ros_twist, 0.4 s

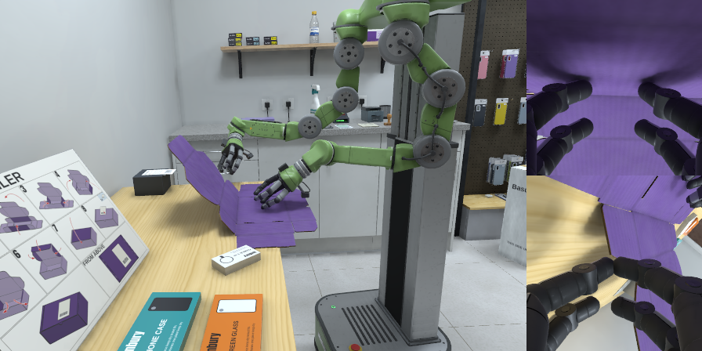R 562 -138 81, 22 82 -53, -52 56 65, 0, tips 18 -6 144, 18 6 143, -18 4 142, -18 -21 144. L 467 87 30, 82 -7 -57, 8 100 -1, 36, tips 18 26 146, 18 -26 146, -18 -26 147, -18 26 147. Base. Camera 590 1178 404, -12 -96 -26, -99 13 -4

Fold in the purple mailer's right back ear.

right_twist: {linear: {x: 0.037, y: -0.006, z: -0.050}, angular: {x: -0.31, y: 0.42, z: -0.40}}
right_gripper: {position: 0.007}
right_thumb: {thumb_x: 0.000, thumb_y: -0.015, thumb_z: 0.009}
right_index: {index_x: 0.000, index_y: 0.016, index_z: 0.011}
right_middle: {middle_x: 0.000, middle_y: 0.016, middle_z: 0.011}
right_ring: {ring_x: 0.000, ring_y: 0.009, ring_z: 0.009}
left_twist: {linear: {x: 0.000, y: 0.000, z: 0.000}, angular: {x: 0.00, y: 0.00, z: 0.00}}
left_gripper: {position: 0.041}
left_thumb: {thumb_x: 0.003, thumb_y: 0.000, thumb_z: 0.002}
left_index: {index_x: 0.000, index_y: -0.001, index_z: 0.003}
left_middle: {middle_x: 0.000, middle_y: 0.000, middle_z: 0.000}
left_ring: {ring_x: 0.000, ring_y: 0.000, ring_z: 0.000}
cmd_vel: {linear: {x: 0.000, y: 0.000}, angular: {z: 0.000}}
